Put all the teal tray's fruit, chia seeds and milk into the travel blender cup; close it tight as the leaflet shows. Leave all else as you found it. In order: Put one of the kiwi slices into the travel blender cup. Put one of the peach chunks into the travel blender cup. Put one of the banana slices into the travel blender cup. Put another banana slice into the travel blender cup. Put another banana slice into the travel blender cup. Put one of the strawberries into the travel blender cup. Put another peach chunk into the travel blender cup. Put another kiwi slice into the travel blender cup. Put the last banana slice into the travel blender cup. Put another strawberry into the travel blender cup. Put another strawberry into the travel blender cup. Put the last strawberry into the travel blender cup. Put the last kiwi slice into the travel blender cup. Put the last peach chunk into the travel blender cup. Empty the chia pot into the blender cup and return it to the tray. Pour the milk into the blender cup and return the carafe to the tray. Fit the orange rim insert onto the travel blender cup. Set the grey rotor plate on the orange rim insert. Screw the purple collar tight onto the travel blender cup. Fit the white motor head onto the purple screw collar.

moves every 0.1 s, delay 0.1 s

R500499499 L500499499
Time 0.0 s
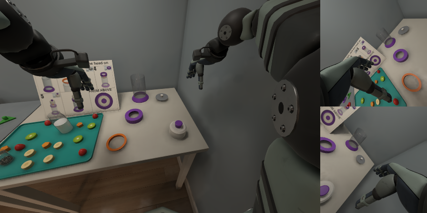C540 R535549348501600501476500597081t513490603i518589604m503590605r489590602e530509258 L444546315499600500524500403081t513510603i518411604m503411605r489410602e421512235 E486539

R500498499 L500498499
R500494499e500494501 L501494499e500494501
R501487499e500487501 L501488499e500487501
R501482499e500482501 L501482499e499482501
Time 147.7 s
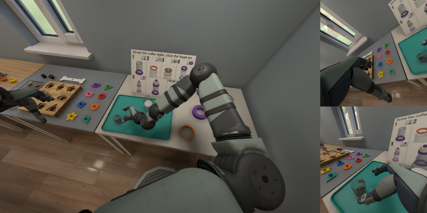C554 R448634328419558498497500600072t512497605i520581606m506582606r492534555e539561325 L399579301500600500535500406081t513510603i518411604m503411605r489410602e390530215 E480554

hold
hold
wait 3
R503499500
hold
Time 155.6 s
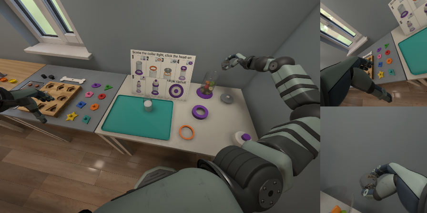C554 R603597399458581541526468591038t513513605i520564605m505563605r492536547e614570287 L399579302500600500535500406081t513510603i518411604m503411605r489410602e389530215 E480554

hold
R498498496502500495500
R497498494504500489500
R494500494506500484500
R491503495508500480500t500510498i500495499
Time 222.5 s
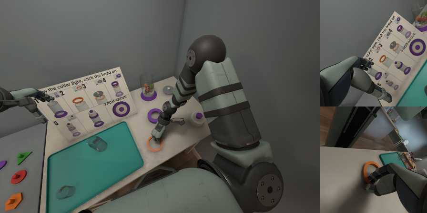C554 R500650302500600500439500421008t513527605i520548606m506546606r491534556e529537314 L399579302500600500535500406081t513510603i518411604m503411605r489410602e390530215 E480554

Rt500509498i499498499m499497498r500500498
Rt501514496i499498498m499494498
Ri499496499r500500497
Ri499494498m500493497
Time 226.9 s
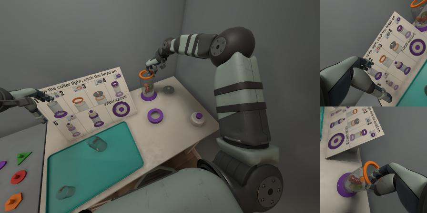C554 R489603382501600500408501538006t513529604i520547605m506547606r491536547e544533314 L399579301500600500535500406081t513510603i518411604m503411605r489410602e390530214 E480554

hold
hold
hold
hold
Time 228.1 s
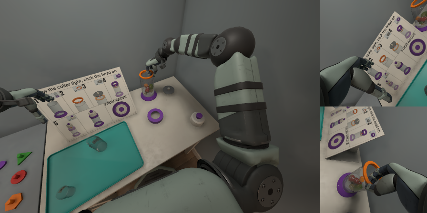C554 R489603382501600500408501538006t513529604i520547605m506547606r491536547e544533314 L399579301500600500535500406081t513510603i518411604m503411605r489410602e390530214 E480554

hold
hold
hold
hold
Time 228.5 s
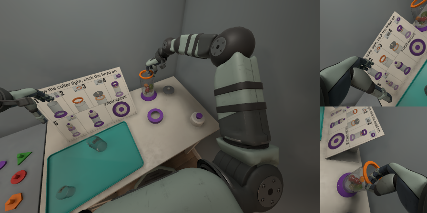C554 R489603382501600500408501538006t513529604i520547605m506547606r491536547e544533314 L399579301500600500535500406081t513510603i518411604m503411605r489410602e390530214 E480554

hold
hold
hold
hold
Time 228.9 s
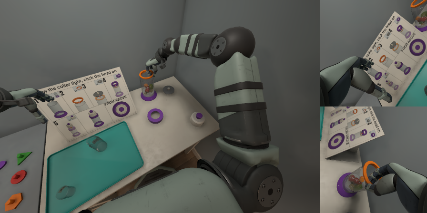C554 R489603382501600500408501538006t513529604i520547605m506547606r491536547e544533314 L399579301500600500535500406081t513510603i518411604m503411605r489410602e390530214 E480554

hold
hold
hold
hold
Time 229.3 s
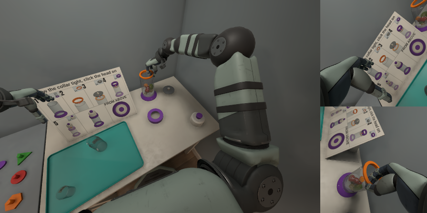C554 R489603382501600500408501538006t513529604i520547605m506547606r491536547e544533314 L399579301500600500535500406081t513510603i518411604m503411605r489410602e390530214 E480554

hold
hold
hold
hold
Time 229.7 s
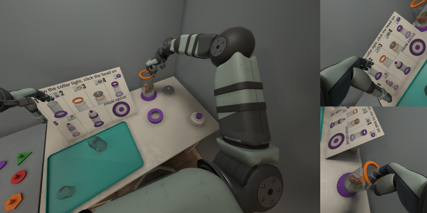C554 R489603382501600500408501538006t513529604i520547605m506547606r491536547e544533314 L399579301500600500535500406081t513510603i518411604m503411605r489410602e390530214 E480554

hold
hold
hold
hold
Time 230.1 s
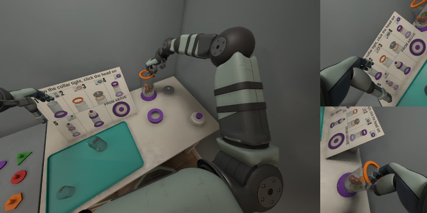C554 R489603382501600500408501538006t513529604i520547605m506547606r491536547e544533314 L399579301500600500535500406081t513510603i518411604m503411605r489410602e390530214 E480554

hold
hold
hold
hold
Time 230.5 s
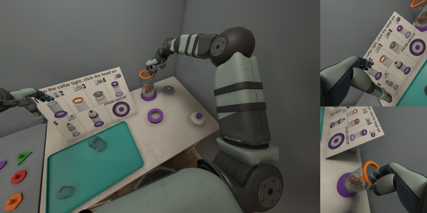C554 R489603382501600500408501538006t513529604i520547605m506547606r491536547e544533314 L399579301500600500535500406081t513510603i518411604m503411605r489410602e390530214 E480554

hold
hold
hold
hold
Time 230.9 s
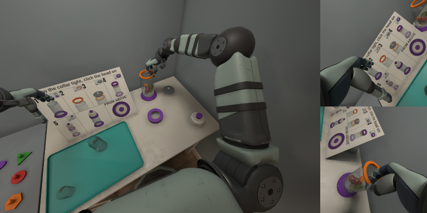C554 R489603382501600500408501538006t513529604i520547605m506547606r491536547e544533314 L399579301500600500535500406081t513510603i518411604m503411605r489410602e390530214 E480554

Rt501512496
hold
hold
hold
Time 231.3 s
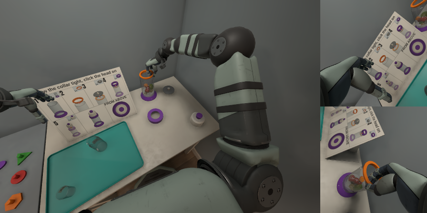C554 R489603382501600500408501538006t513529604i520547605m506547606r491536547e544533314 L399579301500600500535500406081t513510603i518411604m503411605r489410602e390530214 E480554

R501500499500500501500
R500500501501500501500
R499500502502500502500
R498500502502500502500
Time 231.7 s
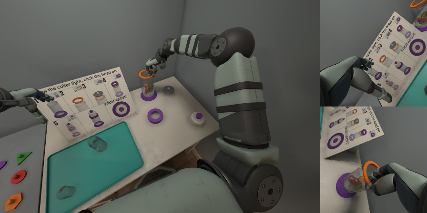C554 R488603383500600501408499538006t513529604i520547605m506547606r491536547e544533314 L399579301500600500535500406081t513510603i518411604m503411605r489410602e390530215 E480554

R499500501501500502500
R499502500
R500504499
R501505499
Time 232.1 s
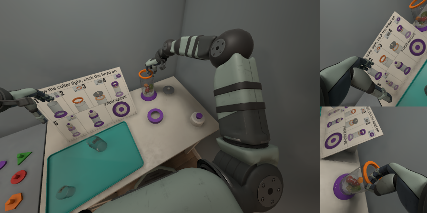C554 R487604384497600502408497538006t513529604i520547605m506547606r491536547e544534315 L399579301500600500535500406081t513510603i518411604m503411605r489410602e390530215 E480554

R501505499
R501505499
R501505499
R501505499
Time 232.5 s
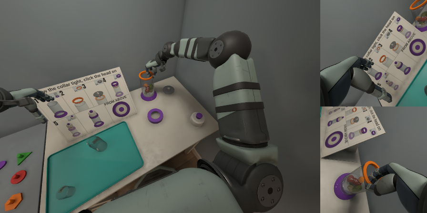C554 R487607384497600502408497538006t513529604i520547605m506547606r491536547e544535316 L399579301500600500535500406081t513510603i518411604m503411605r489410602e390530214 E480554

R501505499
R501504499
R501505499
R501499499
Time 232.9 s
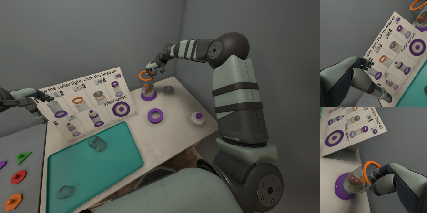C554 R487609384497600503408496538006t513528604i520547605m506547606r491536547e544536316 L399579301500600500535500406081t513510603i518411604m503411605r489410602e389530215 E480554

hold
hold
hold
hold
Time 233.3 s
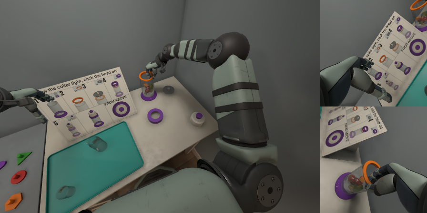C554 R487609384497600502408497538006t513528604i520547605m506546606r491536547e544536316 L399579302500600500535500406081t513510603i518411604m503411605r489410602e390530215 E480554

hold
hold
hold
hold
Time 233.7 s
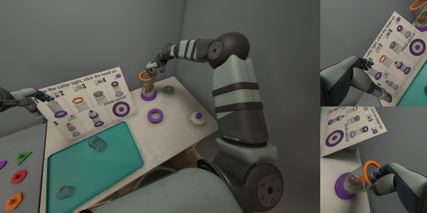C554 R487609384497600502408497538006t513528604i520547605m506546606r491536547e544536316 L399579301500600500535500406081t513510603i518411604m503411605r489410602e390530215 E480554

hold
hold
hold
hold
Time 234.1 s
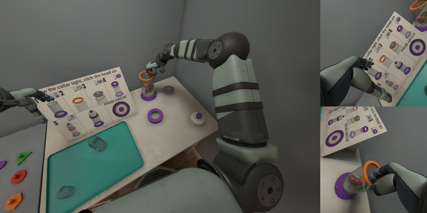C554 R487609384497600502408497538006t513528604i520547605m506546606r491536547e544536316 L399579301500600500535500406081t513510603i518411604m503411605r489410602e390530215 E480554

hold
hold
hold
R501499499500500499500
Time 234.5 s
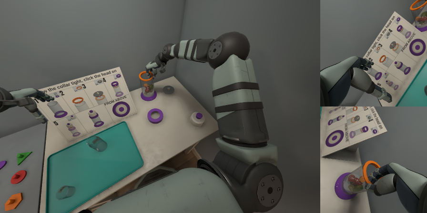C554 R487609384497600502408497538006t513528604i520547605m506546606r491536547e544536316 L399579301500600500535500406081t513510603i518411604m503411605r489410602e390530215 E480554

R501498499499500498500
R501499499498500498500
R501502499
R501504499
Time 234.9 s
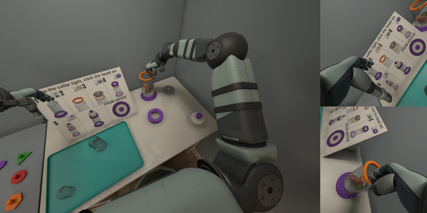C554 R488609384500600500408500538006t513528604i520547605m506547606r491536547e543536316 L399579301500600500535500406081t513510603i518411604m503411605r489410602e390530215 E480554

R501504499
R501499499
hold
hold
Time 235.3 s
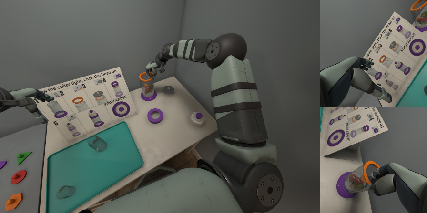C554 R487609384500600500408500538006t513528604i520547605m506546606r491536547e543537316 L399579301500600500535500406081t513510603i518411604m503411605r489410602e389530215 E480554

hold
hold
hold
hold
